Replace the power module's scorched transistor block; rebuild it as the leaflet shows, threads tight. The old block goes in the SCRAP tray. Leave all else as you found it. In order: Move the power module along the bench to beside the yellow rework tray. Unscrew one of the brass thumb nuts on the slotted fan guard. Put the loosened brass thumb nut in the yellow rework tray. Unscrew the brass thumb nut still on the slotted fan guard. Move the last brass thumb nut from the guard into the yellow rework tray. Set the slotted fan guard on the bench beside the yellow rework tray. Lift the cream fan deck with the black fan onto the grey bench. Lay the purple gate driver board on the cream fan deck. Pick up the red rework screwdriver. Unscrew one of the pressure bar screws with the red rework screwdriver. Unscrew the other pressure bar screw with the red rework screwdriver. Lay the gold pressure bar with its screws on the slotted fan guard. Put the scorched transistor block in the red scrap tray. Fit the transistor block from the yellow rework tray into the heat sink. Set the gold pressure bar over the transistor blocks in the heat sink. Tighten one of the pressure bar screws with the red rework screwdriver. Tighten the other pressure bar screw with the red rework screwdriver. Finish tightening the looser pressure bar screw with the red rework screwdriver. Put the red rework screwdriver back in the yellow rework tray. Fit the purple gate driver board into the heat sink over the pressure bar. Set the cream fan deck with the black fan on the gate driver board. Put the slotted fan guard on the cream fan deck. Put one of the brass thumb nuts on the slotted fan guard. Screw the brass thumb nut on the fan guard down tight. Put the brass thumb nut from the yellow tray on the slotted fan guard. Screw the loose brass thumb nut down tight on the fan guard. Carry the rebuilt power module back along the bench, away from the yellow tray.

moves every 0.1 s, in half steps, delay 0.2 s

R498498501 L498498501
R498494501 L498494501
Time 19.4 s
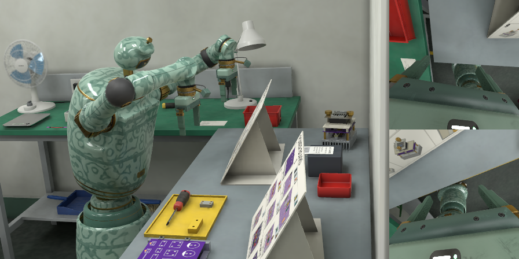C516 R482646757501600500459500409110e432595705 L522642851501600499459500409110e504610918

R498486501e496490502 L498486501e494482501
R496474502499500498500e494478505 L496474502499500498500e487466502
R496460502e490466507 L494460501e486454503
R496450502e487458511 L495450503e485446501
R498446501e487454511 L498446501e486442498
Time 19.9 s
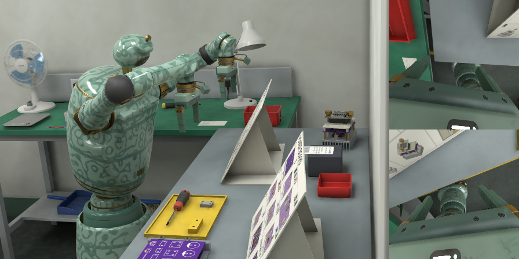C516 R482642758501600499459500409110e431592705 L521638851501600499459500409110e503606919

R497450499e487454511 L500450500e486444498
R497452499e487452511 L498452501e486446498
R498452501e488452512 L498450501e486446498
R498454501e490456512 L498454501e487450497
R500460500e491460509 L500460500e488454499
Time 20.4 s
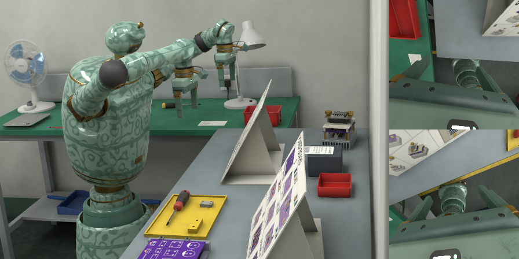C516 R481628758501600499459500409110e428581708 L521625852501600499459500409110e499592918

R500460500e491458509 L500460500e488454499
R500456500e490454512 L498456501e488450499
R498456501e489454510 L498456501e488450499
R500454500e489454510 L500454500e489448496
R500454500e490454512 L500454500e489448496
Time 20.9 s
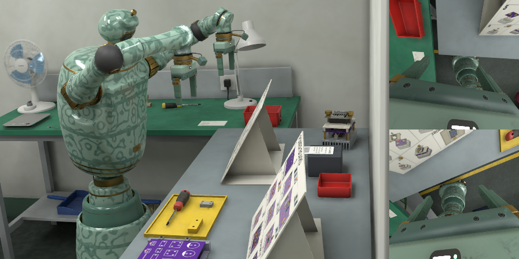C516 R481617758501600499459500409110e426569711 L521614852501600499459500409110e496579918

R500458500e492456511 L500458500e489452496
R500460500e493458508 L500460500e492454497
R499458498e493458508 L500458500e492452497
R499458498e493456508 L500456500500500500500e491450495
R500464500e495458509 L500464500e492454497
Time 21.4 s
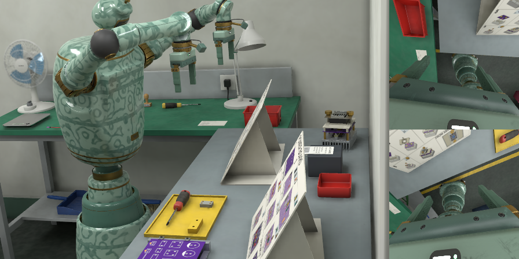C516 R482606758501600499459500409110e423557714 L521602851501600499459500409110e493566917

R500474500e496466506 L500474500e495462498
R502486499 L500486500500500500500e496476497
R500496500501500502500 L500496500
R500500500
R500498500500500500500
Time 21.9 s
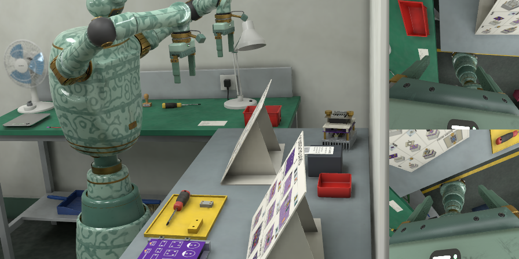C516 R482599757501600500459500409110e422548716 L521596851501600499459500409110e491555916

hold
hold
B501500498
B503501493
B507503486
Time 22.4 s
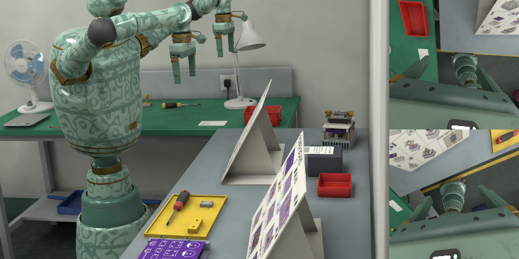C516 R482599757501600500459500409110e422548716 L521596851501600499459500409110e491555916

B510504479
L502500499 B514505471
B517506464
B520507458
B522507454
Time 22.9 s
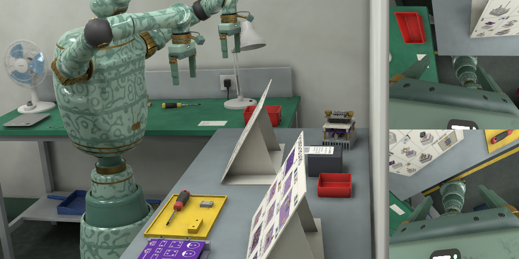C516 R482599750501600500453500412110e420548714 L528596841501600499453500412110e500555910

B524508450
B526509447
B527509444
B527509443
B527509445
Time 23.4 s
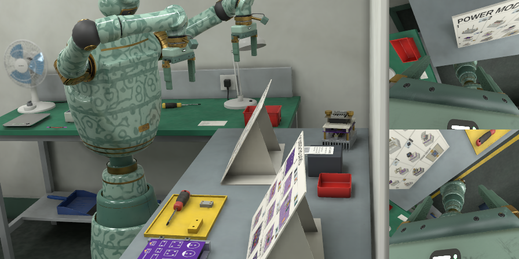C516 R479599733501600500438500422110e412548709 L540596814501600499438500422110e524555888

B526508447
B525508449
B523508452
B520507457
B517506463
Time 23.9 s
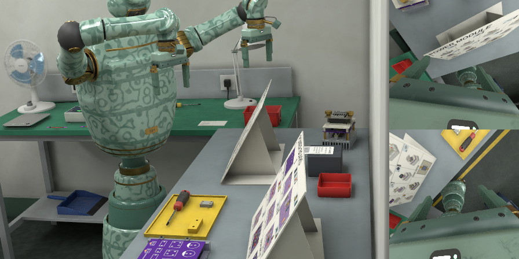C516 R472599715501600500424500435110e401548704 L548596783501600499424500435110e547555858

B515505469
B512504476
B508503483
B504502491
hold
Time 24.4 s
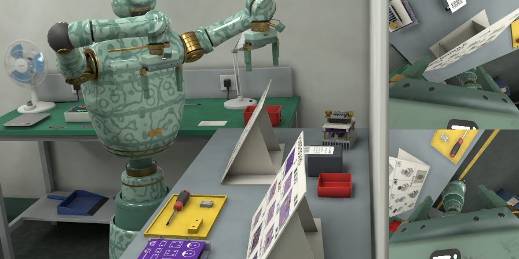C516 R466599705500600500417500445110e394548703 L550596764500600499417500445110e558555836

hold
hold
hold
L523512512499494497476
L548524524498488496500
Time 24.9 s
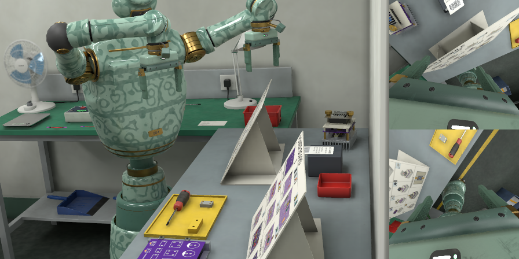C516 R466599705500600499416500445110e393548703 L550596762500600499416500445110e559555834

L575540538498484496500
L593548546497480493500
L603554550498476492500
L603552550496476491500
L605554551495476492500
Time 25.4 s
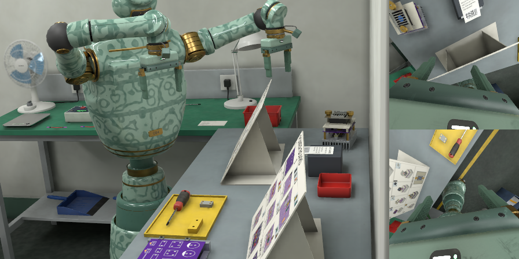C516 R466599705500600499416500445110e393548703 L567605770504600497424501435086e562562842

L605554551495476492500
L605554551495476492500
L606552549495476492500
L605552551493476491500
L605554551493476491500
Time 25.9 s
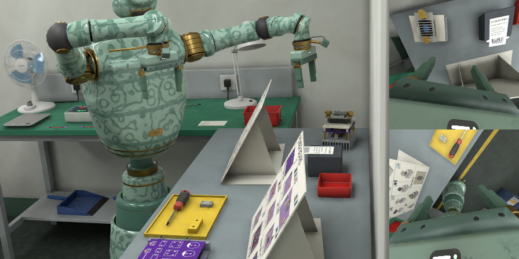C516 R466599705500600499416500445110e393548703 L594619783511599495440502420086e563573853

L605554551493476491500
L599554545493478491500
L571562533495484492500
L538568518497492493500
L513556505498496496500e503508495
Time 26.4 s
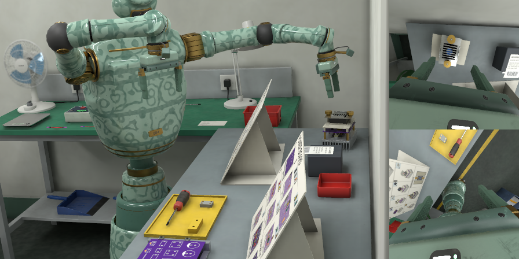C516 R466599705500600499416500445110e393548703 L621634795517598492458500409086e563579854

L503538502
L499516497
hold
hold
hold
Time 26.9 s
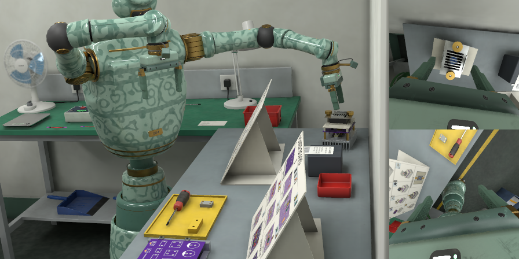C516 R466599705500600499416500445110e393548703 L624645796519598492461500408086e563582853

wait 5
L502516501500502500500
L503534499
L503542499
L502538501
L499532502
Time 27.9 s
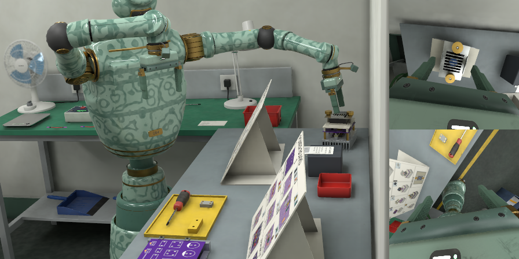C516 R466599705500600499416500445110e393548703 L624649796519598492460500409086e564583852

L497528501
L497518501
L500506500
hold
hold
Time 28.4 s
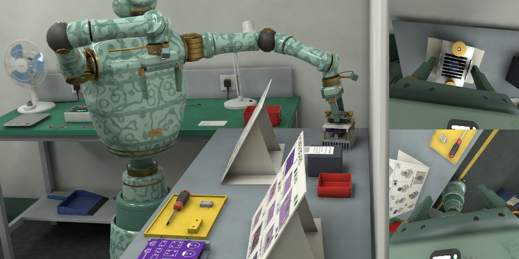C516 R466599705500600499416500445110e393548703 L624657796519598491460500409086e564585851

L499498502500500500460
L499498502500500500460
L499498502500500500460
L500500500500500500490
L500496500500500500490
L500478500500500500490
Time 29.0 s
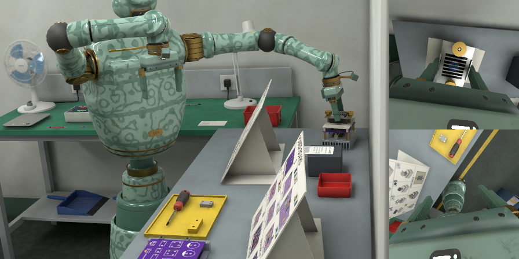C516 R466599705500600499416500445110e393548703 L624657796519598491460500409066e564585851

L500456500
L499430497
L496408495
L494406494
L494414490
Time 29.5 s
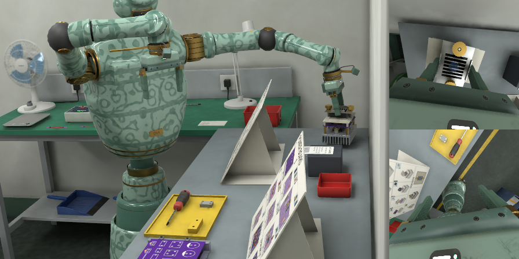C516 R466599705500600499416500445110e393548703 L625649797518598492460500408066e564584852

L489424479499502497500
L480430467499504497500
L464442444497506498500e503476483
L452456427497508498500e502478473
L445470416498508499500e504484463
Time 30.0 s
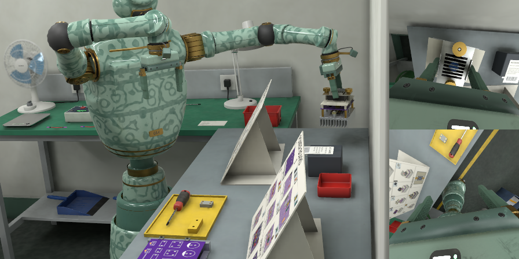C516 R466599705500600499416500445110e393548703 L622632792518598493458501409066e564579852

L443482415498508499500e503488460
L442488414498510499500e502488454
L441486416498510499500e501486452
L441486416498508499500e500486442
L442488417500508500500e496488440
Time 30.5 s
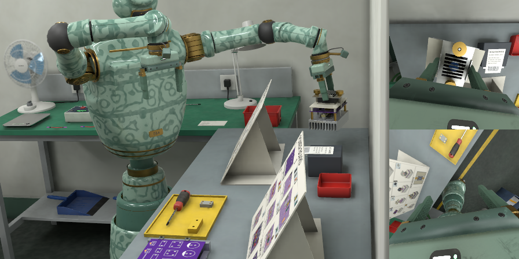C516 R466599705500600499416500445110e393548703 L608629770518598490452500413066e564576842

L442488417500510500500e494488436
L441490419498510499500e492490435
L445488421498508499500e488492437
L448486427498506499500e487492436
L458488445500506500500e486492452
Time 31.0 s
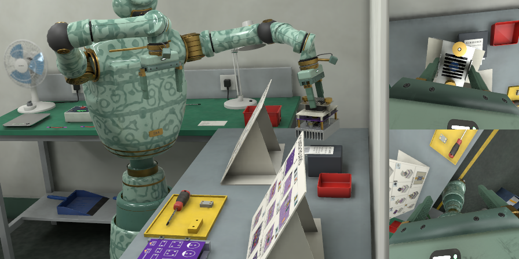C516 R466599705500600499416500445110e393548703 L593629748517598489445500417066e563573826

L471488462e489492468
L486488485e494494483
Le499498495
L498488503
hold
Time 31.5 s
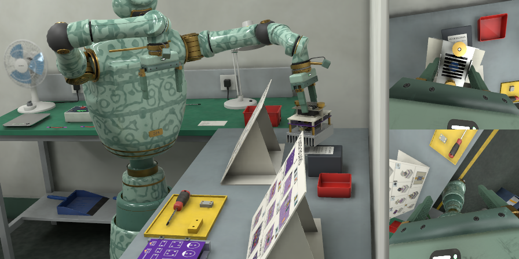C516 R466599705500600500416500445110e393548703 L586629737516598488442500418066e560572814

L496488502
hold
L495486504
L495486504
L495486504
hold
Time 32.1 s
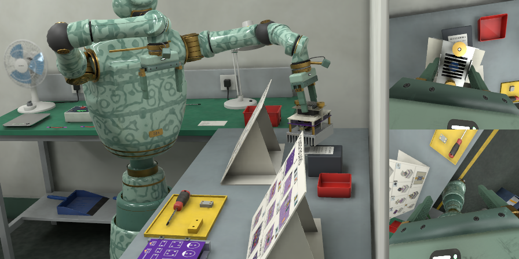C516 R466599705500600500416500445110e393548703 L586629737516598488442500418066e561572815

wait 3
B501498500
B502497501
B503496502
B503495503
B504493504
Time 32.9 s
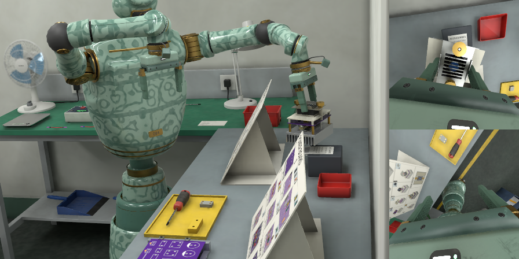C516 R466599704500600499416500445110e393548702 L585628737516598488442500418066e560572814

B504492504
B505492504
B505491504
B505491505
B505491505
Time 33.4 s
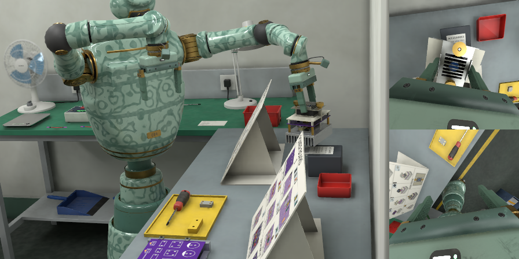C516 R465599701500600500417500444110e393548698 L584628735516598489443500418066e559572812

B506491504
B505491504
B505492504
B504492504
B504493503
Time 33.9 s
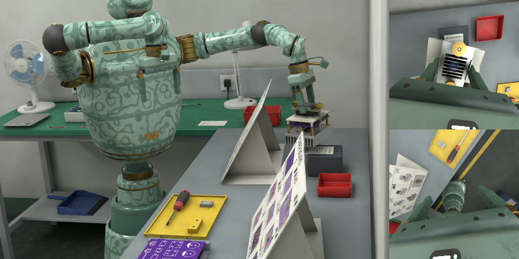C516 R465599697500600500418500443110e392548692 L583629733517598489445500417066e556572810

B503495503
B503496502
hold
B501498501
hold
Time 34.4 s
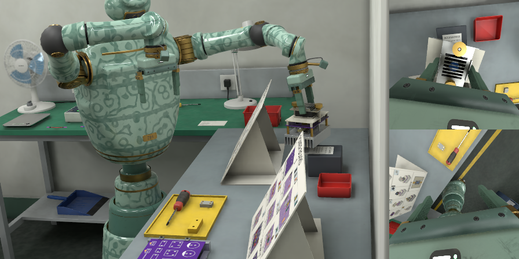C516 R465599694500600500419500442110e392548689 L583628731517598489446500416066e555572808

B501498501
B501497501
B502496502
B503495503
B504494503
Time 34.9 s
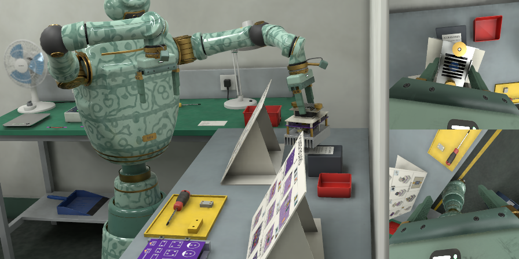C516 R464599693500600500419500442110e392548688 L582629731517598489446500416066e554572807

B505493504
B505492504
B505491504
B505490504
B505490505
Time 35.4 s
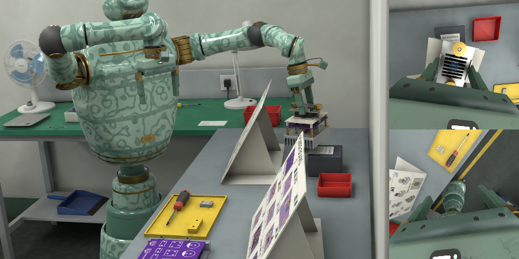C516 R464599690500600500420500441110e392548684 L582629729517598489447500415066e553572805

B505491505
B505492505
B505492504
B505492504
B504493503
